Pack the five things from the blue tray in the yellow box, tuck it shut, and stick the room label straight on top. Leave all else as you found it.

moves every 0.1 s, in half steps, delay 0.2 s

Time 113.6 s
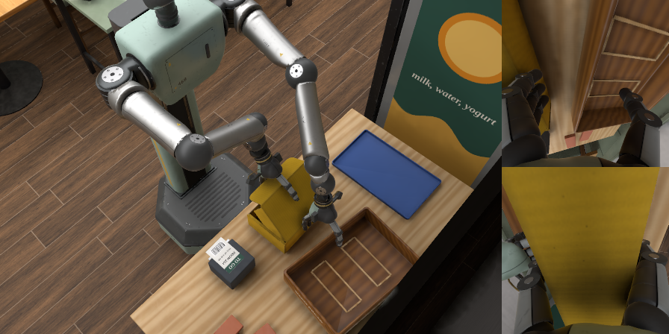C559 R507873451538585463439553559120t500432647i523569648m500569648r477570648e447770427 L542888415507595469568473432116t500564645i523429644m500430645r477433646e524784505

R493494507t500503500i500498500m500498500r500498500 Li500503501
Rt500497498i500500499m500500499r500501499 Li500503501
R499498502t500500499i500501500m500501500r500500499 L499498502500500500500i500503500
R493494507t500510502i500495501m500495501r500494501 Li500503500m500501500
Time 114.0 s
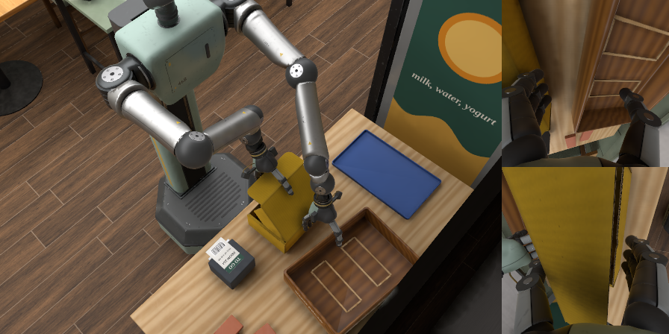C559 R504871454536586464438551560116t500433647i523567648m500567648r477568648e447768427 L542888416507595469568473432111t500565645i523432646m500435646r477437646e524785505

R486488514t500519503i500490502m500490502r500490502 Li500503500
R480478523502500501500t500496498i500501499m500501499r500501499e504474508 Li500502501
R475468527503502502500i500504498m500504498r500503498e507454514
R478460522506502506500t500490497i500505498m500505498r500505498e499438512
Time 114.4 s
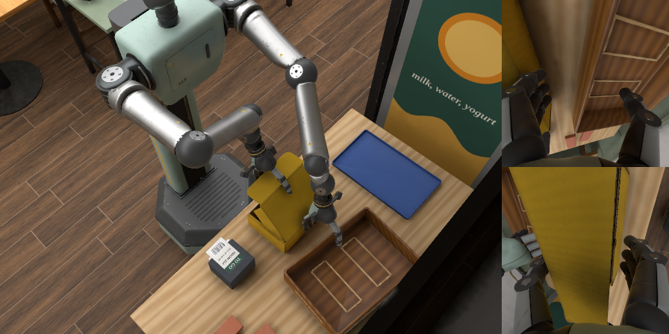C559 R502870455536586464438551560107t500439648i523564648m500563648r477563648e448768428 L542888415507595469568473432110t500564645i523436646m500437647r477437646e524785505

R488456511508500510500t500501500i500499500m500499500r500499500e490434508
R500458500511500512500t500501499i500500499m500500499r500499500e477450492 L498498503
R508460491513500513500t500504499i500497500m500497500r500496500e472470484
R511470488511500512500t500505499i500494500m500494500r500493500
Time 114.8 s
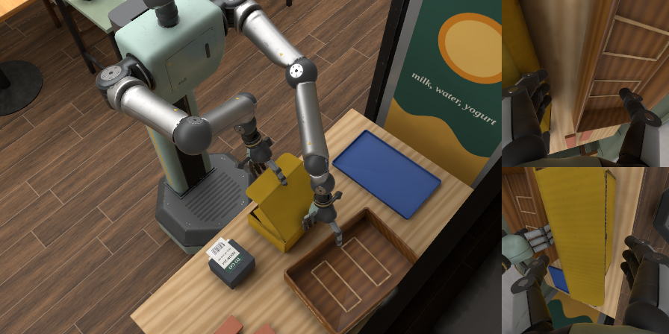C559 R499862460533589468437546562115t500433646i523566647m500566647r477566647e448755431 L542888416507595469568473432109t500564645i523437647m500437647r477437646e524785505

R510478492509500508500t500508499i500491500m500491500r500490500
R504490498507500504500t500509500i500489500m500489500r500489500
Rt500508500i500489500m500489500r500489500
Rt500506500i500489500m500489500r500489500
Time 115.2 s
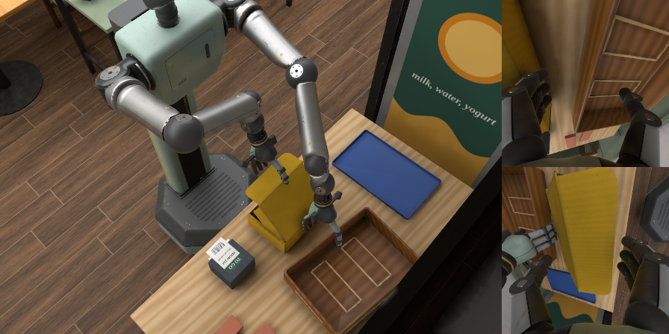C559 R501855458525594475433535566103t500439645i523560647m500560647r477559647e443750428 L542888415507595469568473432109t500564645i523437647m500437647r477437646e524785505

Rt500506500i500488500m500488500r500488500
Rt500506500i500489500m500490500r500495500
Rt500508500i500495500m500495500r500495500
R499498502t500509500i500496500m500496500r500497500
